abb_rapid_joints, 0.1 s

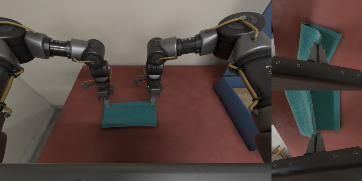R joints 100 10 -112 97 -71 27 83, 437 -91 74, -34 -2 -94, 94 6 -34, 4. L joints 99 22 -111 107 -71 23 89, 420 152 74, -35 -3 -94, 94 7 -35, 4. Torso joints 697. Base. Head 0 52. Camera 129 0 578, 61 0 -79, 0 -100 0
T_ROB_R: MoveAbsJ [99.8,9.7,-112.0,97.4,-71.3,26.8,82.5], vmax, fine, tool0;
T_ROB_R: g_MoveTo 3.9;
T_ROB_L: MoveAbsJ [99.3,21.6,-111.0,107.2,-71.0,23.3,88.8], vmax, fine, tool0;
T_ROB_L: g_MoveTo 4.1;
Set_torso [697.4];
Set_base [0.0,0.0,0.0];
Set_head [-0.1,52.0];

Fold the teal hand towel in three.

T_ROB_R: MoveAbsJ [99.7,9.5,-112.2,96.7,-71.4,27.1,82.0], vmax, fine, tool0;
T_ROB_R: g_MoveTo 1.3;
T_ROB_L: MoveAbsJ [99.2,21.4,-111.2,106.5,-71.1,23.6,88.3], vmax, fine, tool0;
T_ROB_L: g_MoveTo 1.5;
Set_base [-1.0,0.0,0.0];
